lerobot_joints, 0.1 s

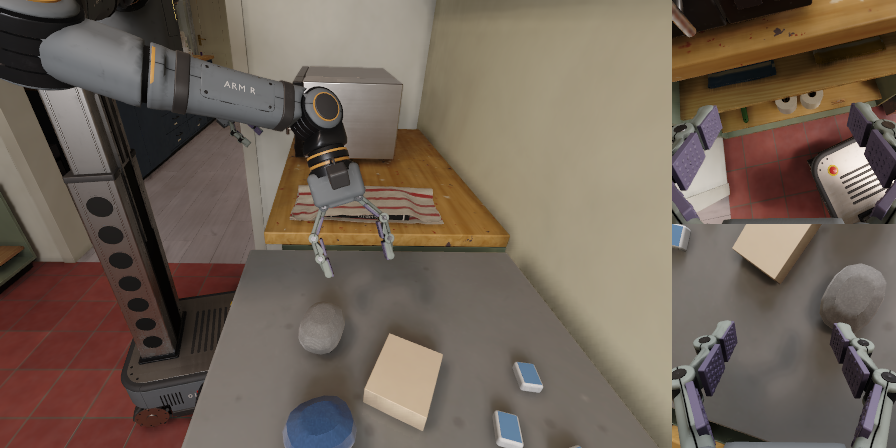R joints -19 74 101 36 -71 -60, 422 -586 963, 19 -50 -85, -96 8 -26, 83. L joints -64 49 135 -12 -22 37, 296 225 916, 69 -25 -68, -40 -91 -7, 106. Torso joints 823. Camera 282 -965 1273, 22 83 -52, 97 -24 3
{"right_j1.pos": -19.5, "right_j2.pos": 73.5, "right_j3.pos": 100.9, "right_j4.pos": 36.4, "right_j5.pos": -70.9, "right_j6.pos": -60.2, "right_grip.pos": 79, "left_j1.pos": -64.2, "left_j2.pos": 48.9, "left_j3.pos": 135.5, "left_j4.pos": -12.2, "left_j5.pos": -22.0, "left_j6.pos": 37.4, "left_grip.pos": 100, "t1.pos": 823.3}

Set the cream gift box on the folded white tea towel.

{"right_j1.pos": -18.2, "right_j2.pos": 73.3, "right_j3.pos": 94.9, "right_j4.pos": 38.5, "right_j5.pos": -66.5, "right_j6.pos": -75.8, "right_grip.pos": 84, "left_j1.pos": -64.2, "left_j2.pos": 48.8, "left_j3.pos": 135.5, "left_j4.pos": -12.2, "left_j5.pos": -22.0, "left_j6.pos": 37.4, "left_grip.pos": 100, "t1.pos": 823.3}
